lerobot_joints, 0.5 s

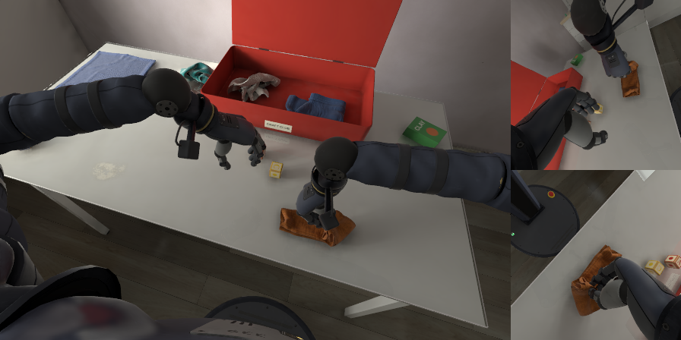R joints 77 26 -99 112 73 -82 -4, 385 -86 57, 2 -61 -79, -2 79 -61, 0, tips 17 42 123, 22 56 126, 4 54 125, -13 49 122, -27 52 109. L joints 67 61 -73 127 77 -58 4, 427 136 161, 0 1 -100, -48 88 0, 44, tips 15 -17 124, 21 -77 125, 4 -76 125, -13 -77 121, -28 -79 109. Torso joints 640. Base. Head 15 55. Camera 120 19 600, 55 15 -82, 26 -97 0
{"right_j1.pos": 76.8, "right_j2.pos": 26.3, "right_j3.pos": -98.6, "right_j4.pos": 112.0, "right_j5.pos": 72.9, "right_j6.pos": -82.2, "right_j7.pos": -3.7, "right_grip.pos": 0, "right_thumb_x.pos": 16.9, "right_thumb_y.pos": 41.6, "right_thumb_z.pos": 123.0, "right_index_x.pos": 22.1, "right_index_y.pos": 56.1, "right_index_z.pos": 125.9, "right_middle_x.pos": 4.2, "right_middle_y.pos": 53.7, "right_middle_z.pos": 124.6, "right_ring_x.pos": -12.5, "right_ring_y.pos": 49.1, "right_ring_z.pos": 121.8, "right_little_x.pos": -27.0, "right_little_y.pos": 51.6, "right_little_z.pos": 109.2, "left_j1.pos": 67.3, "left_j2.pos": 60.6, "left_j3.pos": -72.7, "left_j4.pos": 126.8, "left_j5.pos": 77.2, "left_j6.pos": -57.7, "left_j7.pos": 3.6, "left_grip.pos": 46, "left_thumb_x.pos": 14.8, "left_thumb_y.pos": -17.4, "left_thumb_z.pos": 124.5, "left_index_x.pos": 20.8, "left_index_y.pos": -76.5, "left_index_z.pos": 125.3, "left_middle_x.pos": 4.1, "left_middle_y.pos": -76.0, "left_middle_z.pos": 125.5, "left_ring_x.pos": -12.7, "left_ring_y.pos": -77.0, "left_ring_z.pos": 121.5, "left_little_x.pos": -27.9, "left_little_y.pos": -78.9, "left_little_z.pos": 108.8, "t1.pos": 639.8, "forward.pos": 0.0, "left.pos": 0.0, "turn_left.pos": 0.0, "pan.pos": 14.9, "tilt.pos": 55.1}

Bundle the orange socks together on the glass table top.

{"right_j1.pos": 75.4, "right_j2.pos": 23.5, "right_j3.pos": -100.4, "right_j4.pos": 108.8, "right_j5.pos": 71.6, "right_j6.pos": -82.4, "right_j7.pos": -5.5, "right_grip.pos": 0, "right_thumb_x.pos": 17.2, "right_thumb_y.pos": 59.7, "right_thumb_z.pos": 114.9, "right_index_x.pos": 20.3, "right_index_y.pos": 41.7, "right_index_z.pos": 119.9, "right_middle_x.pos": 4.5, "right_middle_y.pos": 49.3, "right_middle_z.pos": 122.6, "right_ring_x.pos": -12.5, "right_ring_y.pos": 49.0, "right_ring_z.pos": 121.8, "right_little_x.pos": -27.0, "right_little_y.pos": 51.6, "right_little_z.pos": 109.2, "left_j1.pos": 67.3, "left_j2.pos": 60.6, "left_j3.pos": -72.7, "left_j4.pos": 126.8, "left_j5.pos": 77.3, "left_j6.pos": -57.7, "left_j7.pos": 3.6, "left_grip.pos": 46, "left_thumb_x.pos": 15.0, "left_thumb_y.pos": -17.2, "left_thumb_z.pos": 124.5, "left_index_x.pos": 20.8, "left_index_y.pos": -76.6, "left_index_z.pos": 125.3, "left_middle_x.pos": 4.1, "left_middle_y.pos": -76.1, "left_middle_z.pos": 125.4, "left_ring_x.pos": -12.7, "left_ring_y.pos": -77.1, "left_ring_z.pos": 121.5, "left_little_x.pos": -27.8, "left_little_y.pos": -79.1, "left_little_z.pos": 108.8, "t1.pos": 639.8, "forward.pos": 0.0, "left.pos": 0.0, "turn_left.pos": 0.0, "pan.pos": 14.9, "tilt.pos": 55.1}
